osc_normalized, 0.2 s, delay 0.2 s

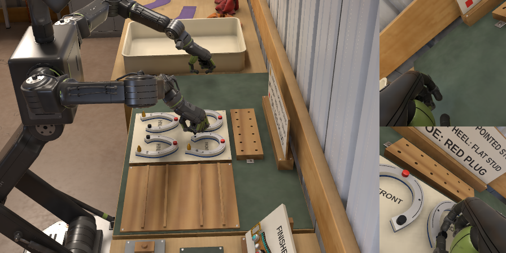R 497 -41 28, 0 0 -100, 99 -14 1, 3, tips 19 33 107, 19 57 108, 7 45 62, -11 43 55, -22 42 50. L 537 380 43, 0 -2 -100, -100 1 0, 13, tips 17 -27 106, 17 -67 108, 6 -43 74, -10 -40 66, -21 -39 59. Base. Camera 483 -1626 1076, 0 84 -54, 100 -2 -4

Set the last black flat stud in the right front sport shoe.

[0.006, -0.007, 0.000, 0.000, 0.000, 0.000, 0.99, 0.000, 0.000, 0.000, 0.000, 0.000, 0.000, 0.000, 0.000, 0.000, 0.000, 0.000, 0.000, 0.000, 0.000, 0.000, 0.000, 0.000, 0.000, 0.000, 0.000, 0.000, 0.73, 0.000, 0.000, 0.000, 0.000, 0.000, 0.000, 0.000, 0.000, 0.000, 0.000, 0.000, 0.000, 0.000, 0.000, 0.000, 0.000, 0.000, 0.000]
